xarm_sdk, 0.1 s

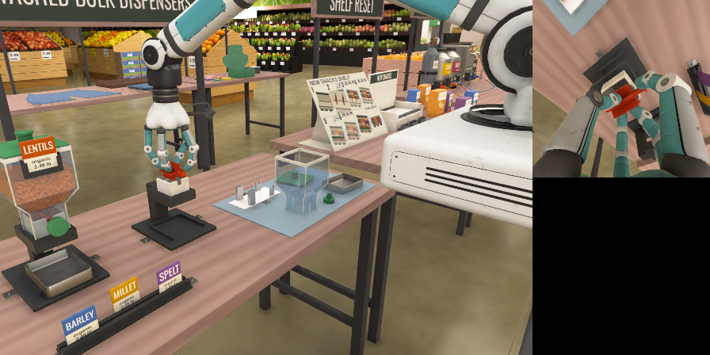R 706 231 183, 0 2 -100, -6 100 2, 21, tips 0 -13 146, 44 -14 147, 12 18 148, -11 18 148, -44 -14 147. Base. Camera -86 694 480, 66 -66 -36, -71 -71 -1
arm.set_servo_cartesian([706.3, 230.8, 183.3, 178.8, 0.3, -176.7])
arm.set_gripper_position(115)
arm.move_thumb(0.0, -13.4, 145.9)
arm.move_index(43.6, -14.4, 146.7)
arm.move_middle(11.6, 17.8, 148.0)
arm.move_ring(-11.1, 18.1, 148.0)
arm.move_little(-43.9, -14.3, 146.7)
base.move(0.0, 0.0, 0.0)

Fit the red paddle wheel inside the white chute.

arm.set_servo_cartesian([707.4, 229.3, 169.9, 178.0, 0.7, -177.1])
arm.set_gripper_position(35)
arm.move_thumb(0.0, 0.2, 138.4)
arm.move_index(44.1, -14.1, 147.1)
arm.move_middle(10.2, 6.2, 143.6)
arm.move_ring(-9.2, 7.8, 143.9)
arm.move_little(-43.8, -14.1, 147.1)
